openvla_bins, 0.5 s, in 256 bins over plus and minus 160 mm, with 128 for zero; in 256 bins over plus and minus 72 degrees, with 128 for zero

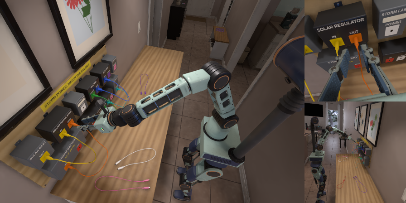R -320 106 705, -86 19 47, 21 -71 67, 30. Base. Camera 992, 7 -70 -71

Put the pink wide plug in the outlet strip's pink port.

186 184 140 153 99 85 56 128 128 128
